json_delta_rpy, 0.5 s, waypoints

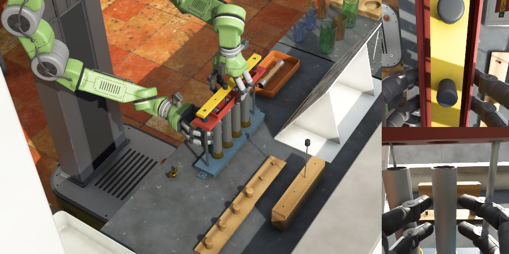R 528 -84 821, 100 -1 -4, -1 -100 0, 30, tips 18 -23 146, 18 23 147, -18 23 147, -18 -23 146. L 539 -6 918, 0 0 -100, 100 -1 0, 50, tips 18 33 146, 18 -33 146, -18 -33 147, -18 33 146. Base. Camera 1269 -1147 2147, -43 56 -71, 82 56 -6

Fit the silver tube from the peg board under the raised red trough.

{"right": {"position": {"x": -42.5, "y": 0.3, "z": 0.5}, "rotation": {"roll": -0.3, "pitch": 0.6, "yaw": 0.0}, "thumb": {"thumb_x": 0.0, "thumb_y": 0.0, "thumb_z": 0.1}, "index": {"index_x": 0.0, "index_y": -0.4, "index_z": -0.1}, "middle": {"middle_x": 0.0, "middle_y": -0.2, "middle_z": 0.0}, "ring": {"ring_x": 0.0, "ring_y": -0.4, "ring_z": 0.0}}, "left": {"position": {"x": -0.8, "y": 0.1, "z": -16.9}, "grip": 0.28, "thumb": {"thumb_x": 0.0, "thumb_y": -18.8, "thumb_z": -4.6}, "index": {"index_x": 0.0, "index_y": 25.1, "index_z": -7.7}, "middle": {"middle_x": 0.0, "middle_y": 25.3, "middle_z": -7.6}, "ring": {"ring_x": 0.0, "ring_y": -25.9, "ring_z": -7.6}}, "base": {"forward": 0.1, "left": 0.2, "turn_left": 0.0}}
